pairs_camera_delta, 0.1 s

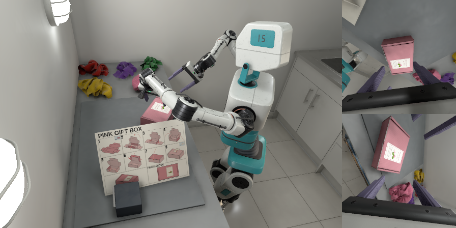R 33 -186 1568, -72 46 52, -67 -65 -36, 100. L -86 -72 1421, 11 43 90, -94 -26 24, 100. Base. Camera 1932, 6 -78 -63

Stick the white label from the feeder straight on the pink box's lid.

done
